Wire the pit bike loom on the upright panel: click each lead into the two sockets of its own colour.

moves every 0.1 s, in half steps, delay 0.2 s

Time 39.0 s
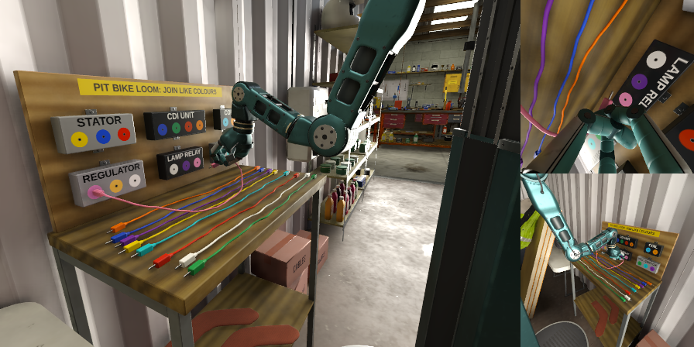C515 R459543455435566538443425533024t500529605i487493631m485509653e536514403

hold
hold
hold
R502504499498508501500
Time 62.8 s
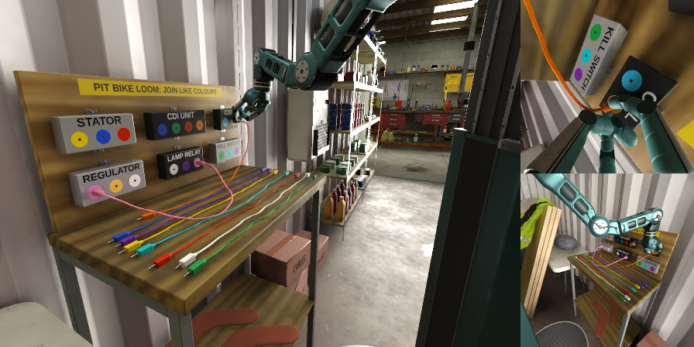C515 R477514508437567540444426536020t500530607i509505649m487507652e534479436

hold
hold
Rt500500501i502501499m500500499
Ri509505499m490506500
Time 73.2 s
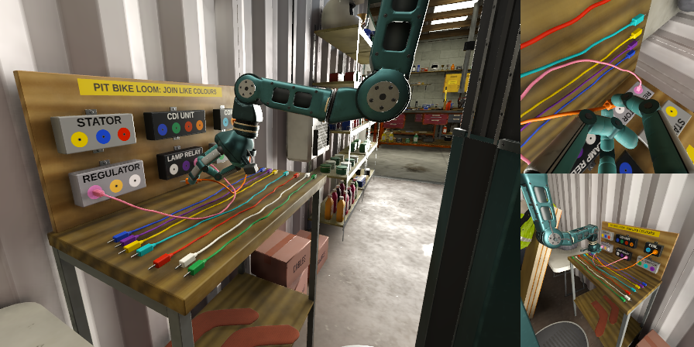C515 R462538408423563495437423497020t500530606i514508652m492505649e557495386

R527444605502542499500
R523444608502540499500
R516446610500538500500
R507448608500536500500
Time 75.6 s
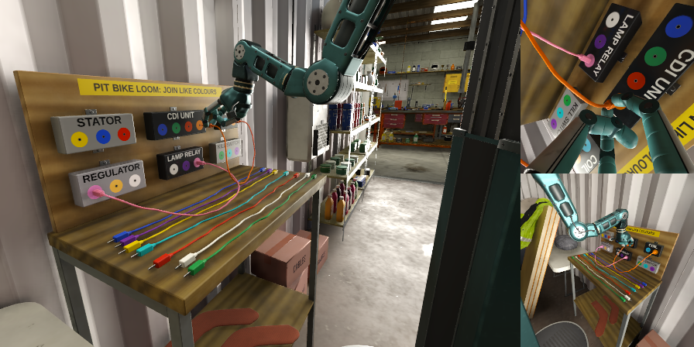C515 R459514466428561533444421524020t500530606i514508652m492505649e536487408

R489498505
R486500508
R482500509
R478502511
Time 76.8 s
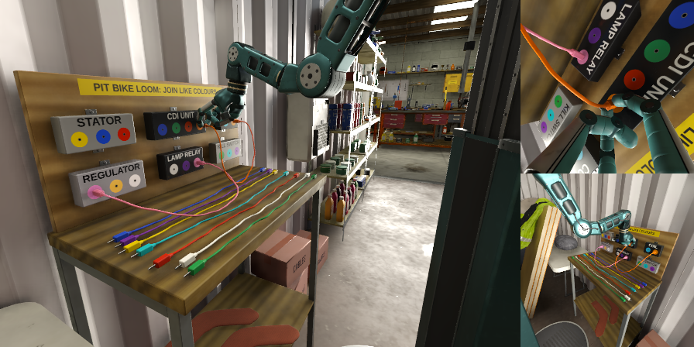C515 R454514469428561533444421524020t500530605i515508651m492504649e532484412

R492502502
hold
hold
Rt500500502i509505500m491505499
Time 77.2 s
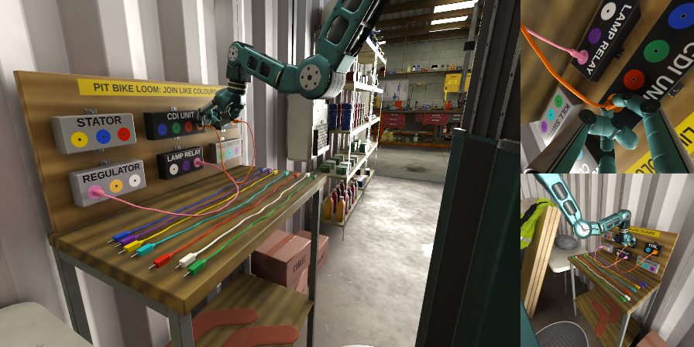C515 R454514469428561533444421524020t500530605i515508651m492504649e532484411

Ri509505498
Rt500500501i509505498m491505499
Rt500500499i506503500m489506500
Rt500499498i499500502m494503503
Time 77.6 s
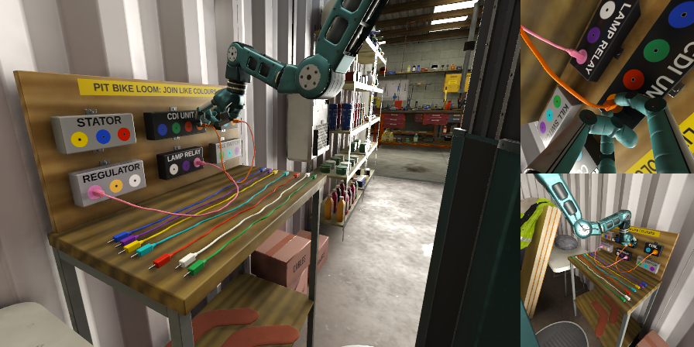C515 R453515469428561533444421524031t500530607i521512649m485509647e532484412

Ri496498503m498501504
Ri494496502m504498503
Ri496498501m506496502
Rt500501501m504498503
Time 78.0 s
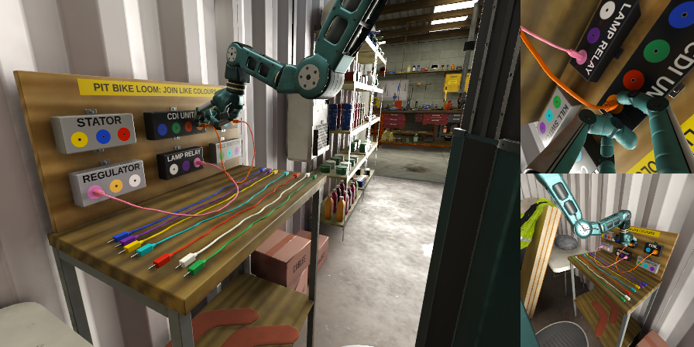C515 R453514469428561533444421524032t500529605i520512652m481511650e532484412

Rt500501502m499500502
Rm495503501
Rm490506501
R501498498m488507500
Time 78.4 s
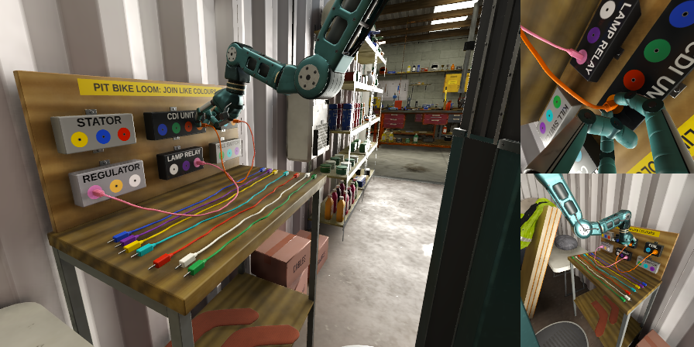C515 R453514469428561533444421524029t500530606i518511652m485509652e532484412

R510488491m487507501
R523478481m489507501
R545478462500498500500m498501501
R558484441500494500500m506496501
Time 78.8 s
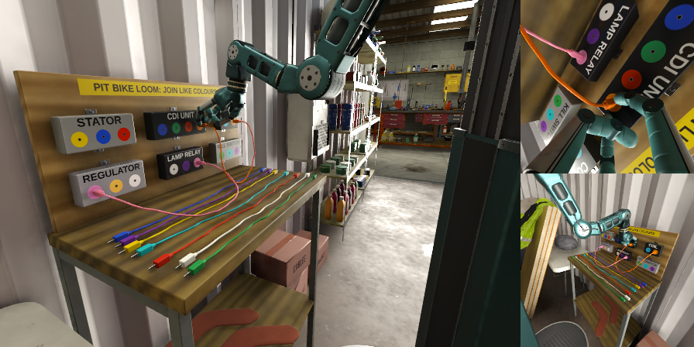C515 R455512467428561533444421524038t500530607i518511652m473516652e533485410

R545500414500488500500m509495500
R521516394500480500500m508496500
R496528387499474498500
R477534388498470494500
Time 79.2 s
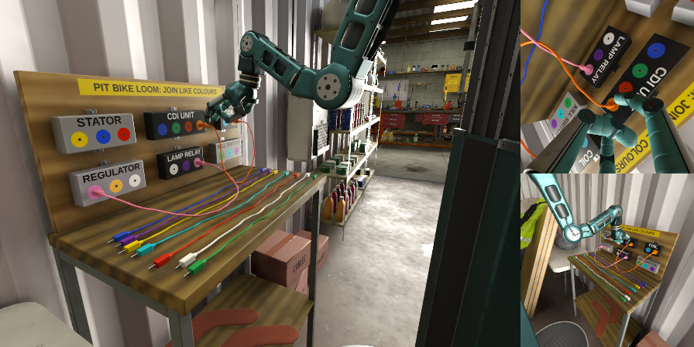C515 R464512450425561527442421519033t500530607i518511652m479512653e542491400

R468536391496466495500
R463536394496466495500
R459536395499464496500
R457538396499464498500
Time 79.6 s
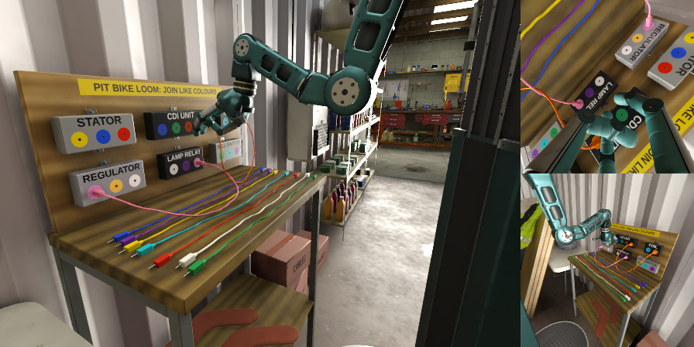C515 R457519427423564509437423507032t500530607i518511652m481511653e544493393

R454544399499462498500
R452550402499462498500
R449558406499462498500
R452564416499464498500
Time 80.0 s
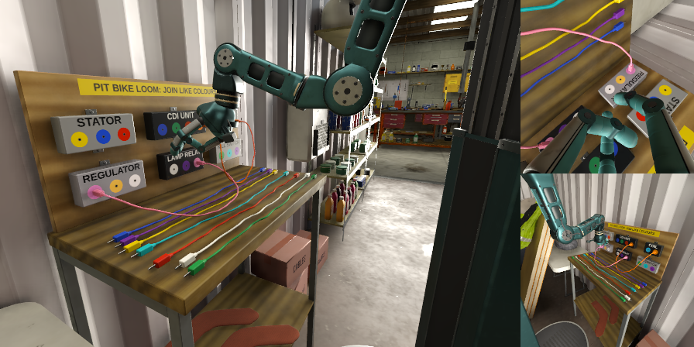C515 R447528405425565489436424490032t500530607i518511652m481511653e540492390

R459574433499464498500
R467580453499468498500
R478576473501472498500
R483564486501478498500
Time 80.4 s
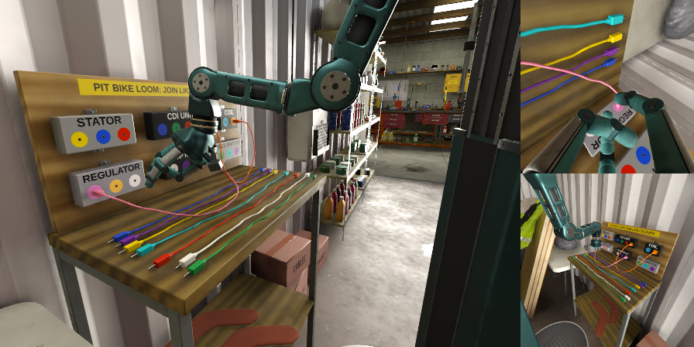C515 R438543390431566470439425474032t500530607i518511652m481511653e532489389

R488548493500484500500
R493532496500490500500
R498518499
hold
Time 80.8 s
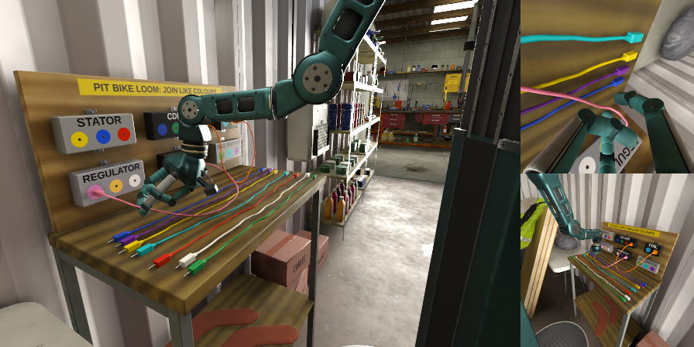C515 R436554387436567462443425466032t500530607i518511652m481511653e525486391

hold
hold
R498506499500498500500
R493514496500496500500
R490520495
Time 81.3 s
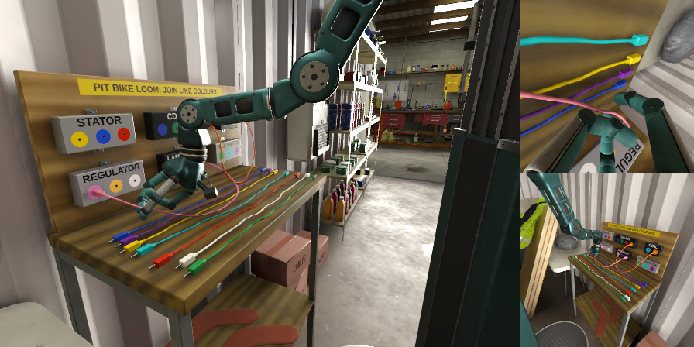C515 R435555387436567462443426466032t500530607i518511652m481511653e524486391

R491522497499498498500
R495520497
R498516499502498499500
R500514500
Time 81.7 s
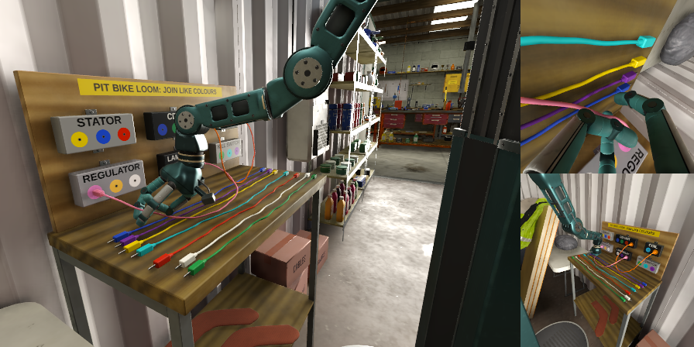C515 R434559387437567460443426465032t500530607i518511652m481511653e520483391

R499510498500500500500
R500506492
R500502485
R501500483
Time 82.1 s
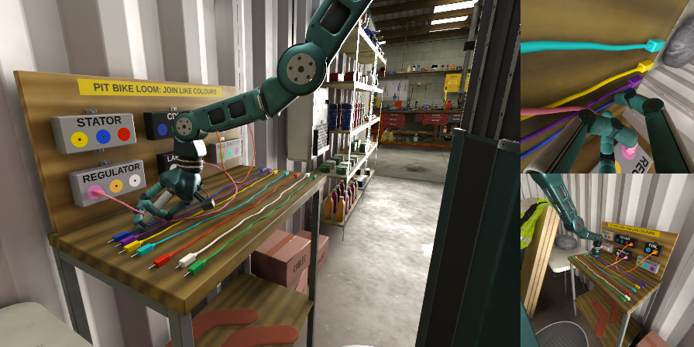C515 R433562386438567460443426464032t500530607i518511652m481511653e518483391

R501500481
R493500483
R486500487
R481500487i501500500
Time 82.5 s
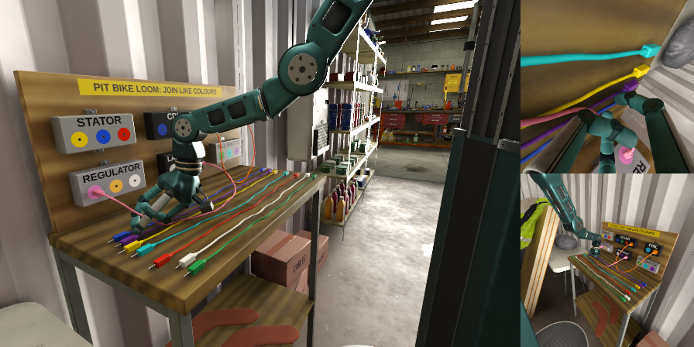C515 R433562382438567460443426464032t500530607i518511652m481511653e518483390

R484500482
R486500481
R489500483
R492500488
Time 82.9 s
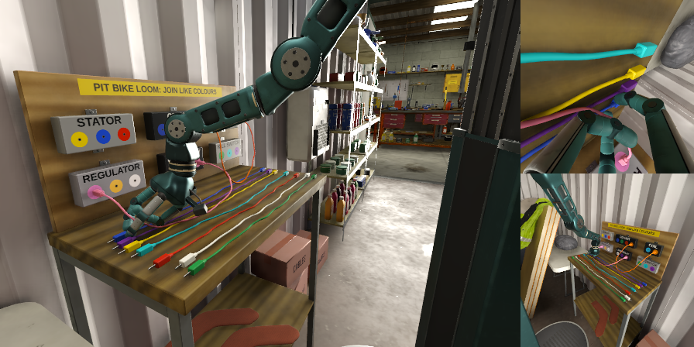C515 R430562379438567460443426464032t500530607i518511652m481511653e514480389

hold
R500500500
hold
hold
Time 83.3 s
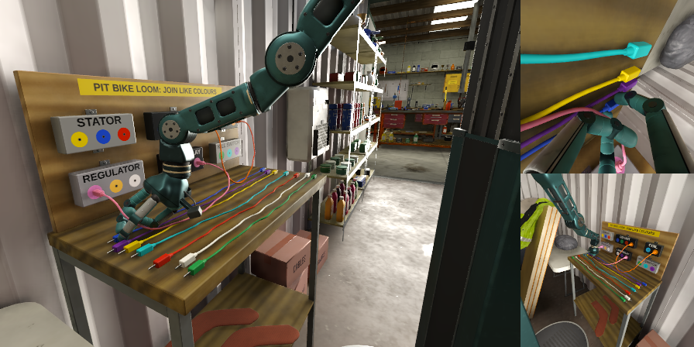C515 R428562377438567460443426464032t500530607i519511652m481511653e512479388

Ri491495501m510494500
Ri485491495m516491494
Ri484491493m517490492
Ri481489488m519489488
Ri481489488m518489488
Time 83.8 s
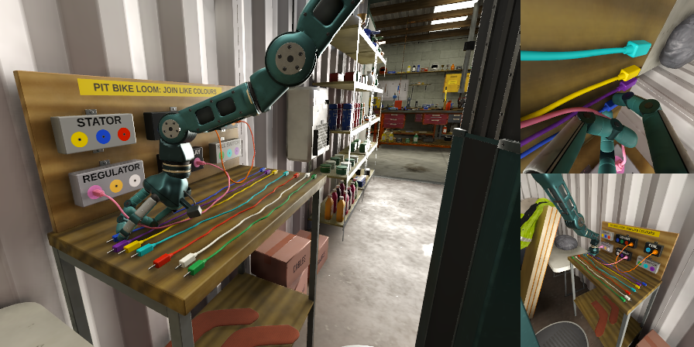C515 R428561378437567460444426464022t500530607i513507653m488507652e512479388

Rm518489488
hold
hold
Rt500500499
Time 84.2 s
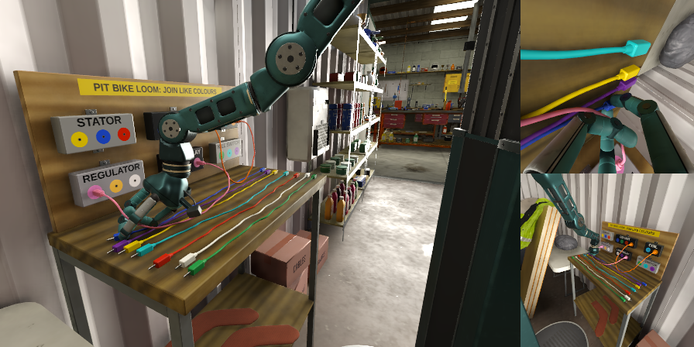C515 R428561378437567460444426464021t500530607i512507652m490506651e512479388

hold
hold
Ri510506499m491505498
Ri509505499m491505499
Ri509505499m491505499
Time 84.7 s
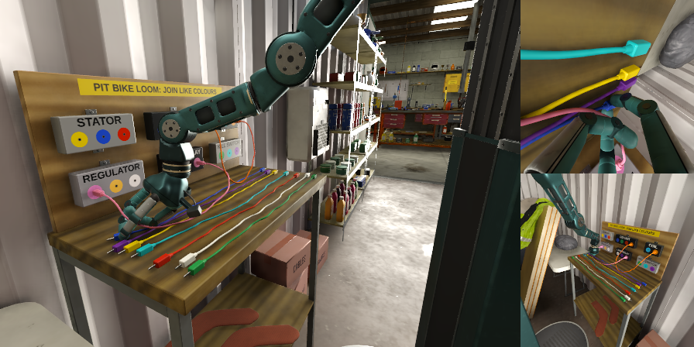C515 R428561378437567460443426464022t500530606i513508652m489506650e512479388

Rt500500501i507504500m491505501
Ri501500501m497502502
Ri498499502m500500503
Ri497498501
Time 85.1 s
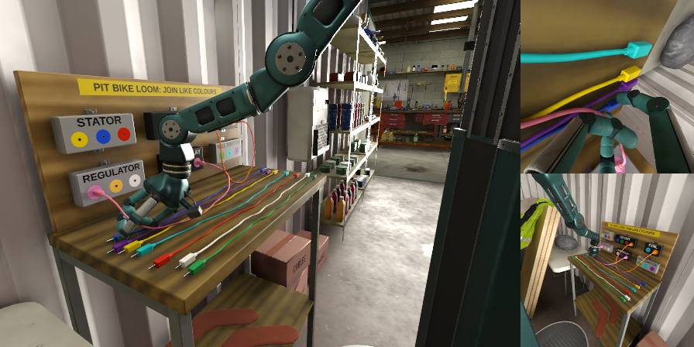C515 R429562378438567460443426464037t500530606i522513651m479512650e512479388

hold
Ri498499500m502499500
hold
hold
R500490500
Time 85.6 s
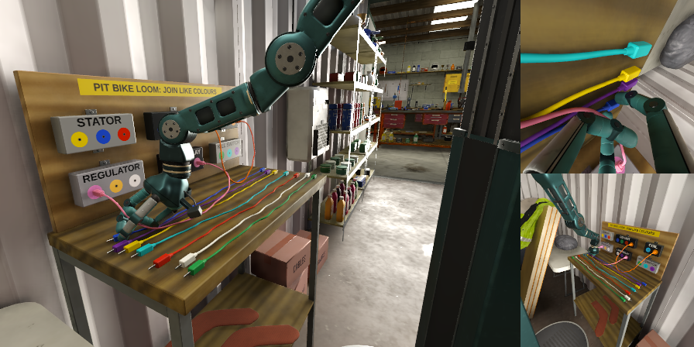C515 R429562378438567460443426464032t500530607i519511652m481511652e512479388

R500476500m500500501
R500462500
R498450499
R499446498
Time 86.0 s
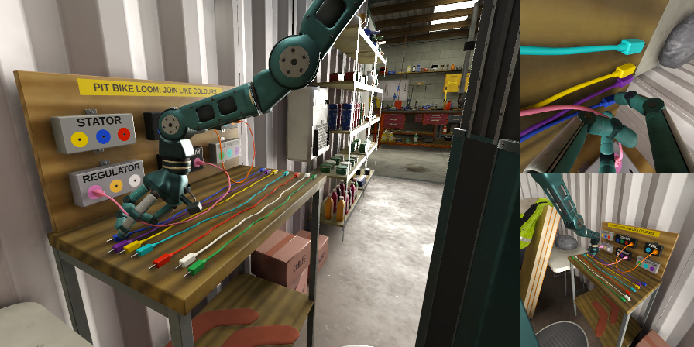C515 R428557378438567460443426464032t500530607i519511652m481511653e515481388

R499444498
R499452498
R498460499
R499470498
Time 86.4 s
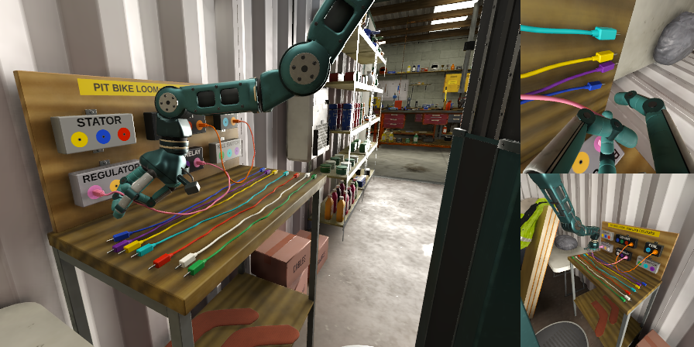C515 R428546377438567460443426464032t500530607i519511652m481511653e519483387

R500478500
hold
R500496500
hold
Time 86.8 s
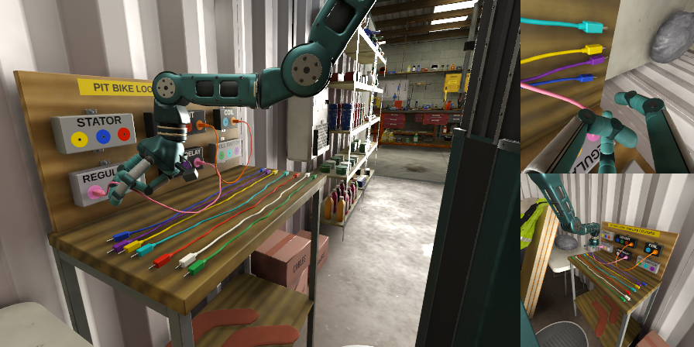C515 R428542377438567460443426464032t500530607i519511652m481511653e520484387

hold
hold
hold
hold
hold
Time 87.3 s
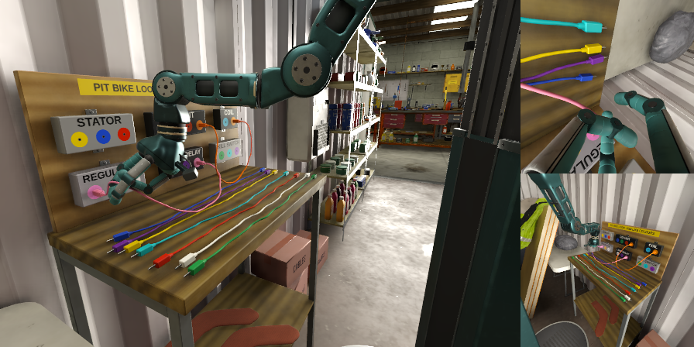C515 R428542377438567460443426464032t500530607i519511652m481511653e520484387

R506500505
R512498511
R520496519
R524494524
R526498524
R520498519
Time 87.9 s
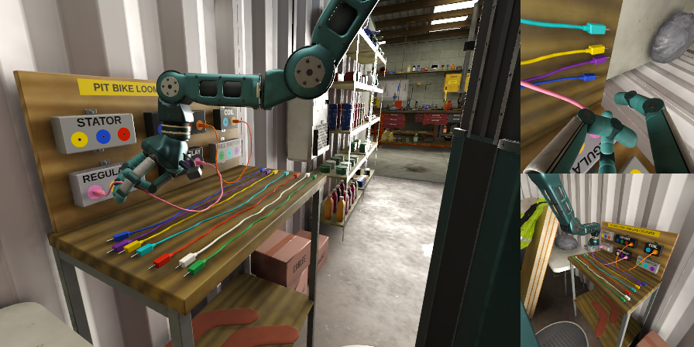C515 R431541380438567460443426464032t500530607i519511652m481511653e523485388

R517498514
R509498510
R504500505
hold
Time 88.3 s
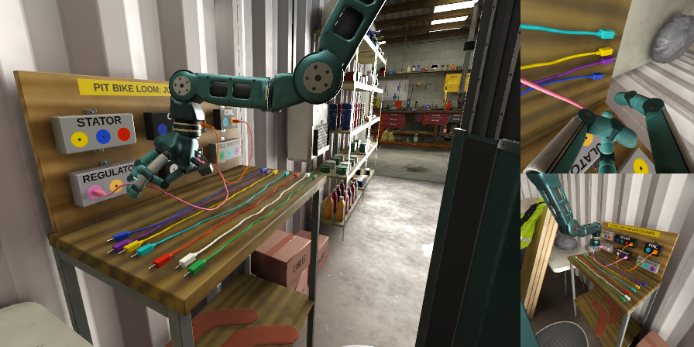C515 R435541384438567460443426464032t500530607i519511652m481511653e526487389

hold
hold
R502492501503500497500
R503484503508500491500
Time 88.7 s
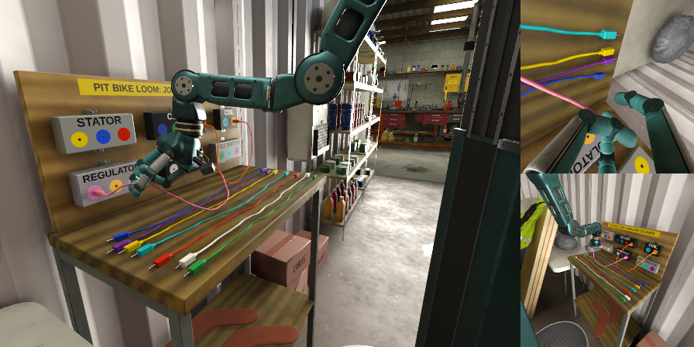C515 R435541384438567460443426464032t500530607i519511652m481511653e526487389

R502476506510500485500
R502472508513500480500
R502472508513500480500
R502476508512500484500
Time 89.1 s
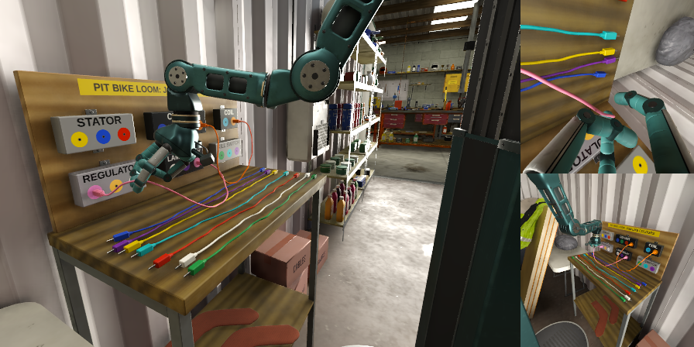C515 R436537385445575465436434460032t500530607i519511652m481511653e522485389

R502482506509500487500
R501486504506500492500
hold
hold
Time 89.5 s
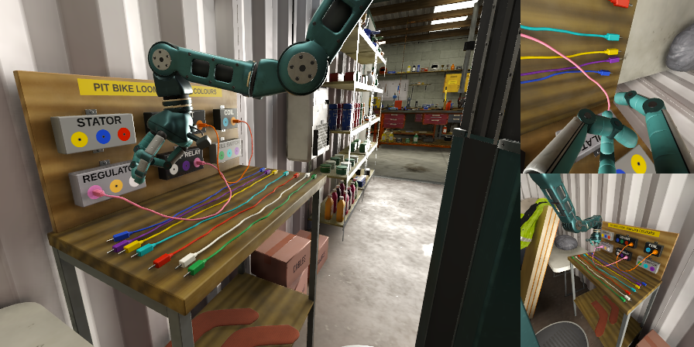C515 R437533387452583470430444456032t500530607i519511652m481511653e517482388

hold
hold
R493502490497500503500
R483504478493498506500
R472510462491496511500
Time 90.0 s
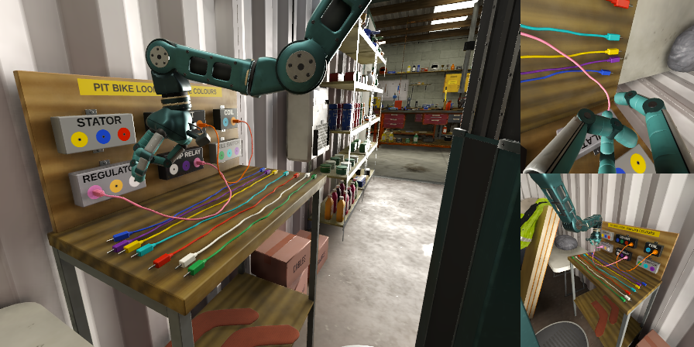C515 R437533386452583470430444456032t500530607i519511652m481511653e517482388

R466516454488496516500
R466536456487496519500
R471556467487496519500
R482570482490496515500
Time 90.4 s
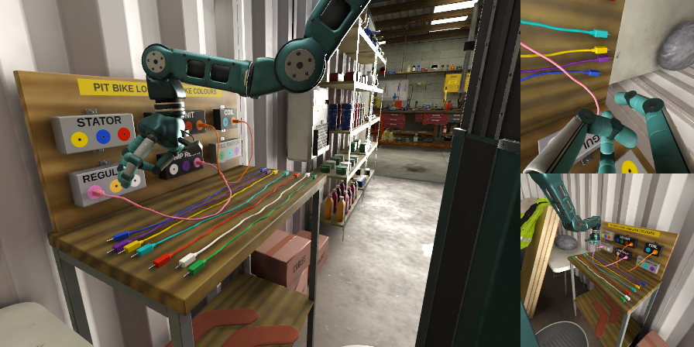C515 R430535378446576463437435458032t500530607i519511652m481511653e516482387

R494570495493498511500
R504560507
R508546512499500502500
R508532512
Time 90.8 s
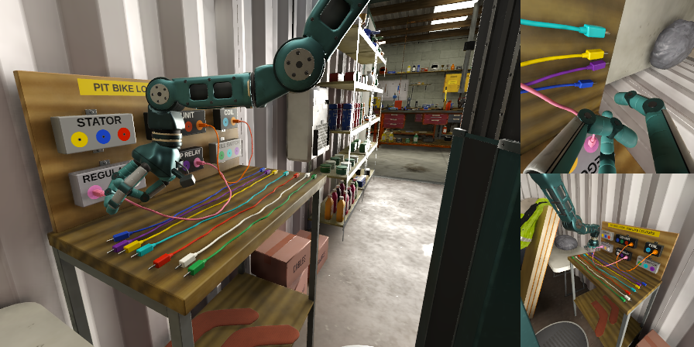C515 R427549375440568457444426462032t500530607i519511652m481511653e516481387

R507524508
hold
R501504502
hold
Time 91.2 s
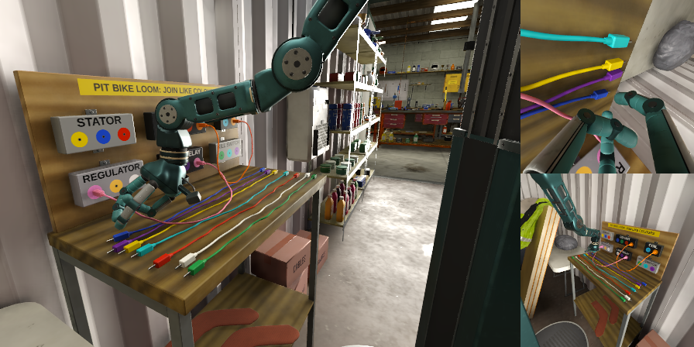C515 R429555377440567457445426462032t500530607i519511652m481511653e515481388

hold
R501506502500498500500
R501512504
R502518506500498500500
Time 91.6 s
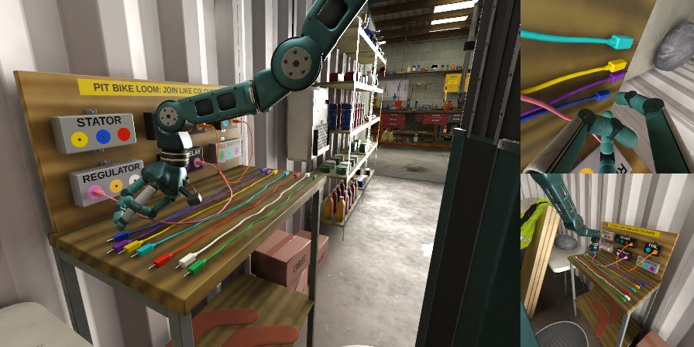C515 R429556377440567457445426461032t500530607i519511652m481511653e515480388

R499520504
R499518504
R499516502
R501514502
